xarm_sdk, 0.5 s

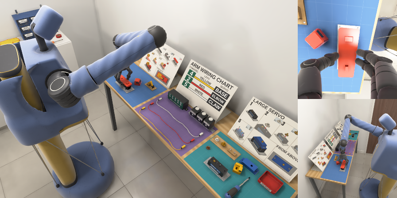R 548 140 69, -2 0 -100, -99 -14 2, 48, tips 0 -36 176, 15 35 178, -15 34 177. Base. Camera 48 -1158 1154, 36 63 -69, 87 -50 0
arm.set_servo_cartesian([547.7, 139.7, 69.3, 178.8, 0.1, -81.7])
arm.set_gripper_position(266)
arm.move_thumb(0.0, -35.7, 175.7)
arm.move_index(15.2, 34.6, 177.6)
arm.move_middle(-15.2, 34.4, 177.5)
base.move(0.0, 0.0, 0.0)

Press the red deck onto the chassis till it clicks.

arm.set_servo_cartesian([548.7, 139.3, 65.4, 178.9, 0.1, -81.7])
arm.set_gripper_position(183)
arm.move_thumb(0.0, -9.6, 167.6)
arm.move_index(15.2, 13.9, 171.8)
arm.move_middle(-15.2, 12.7, 171.6)
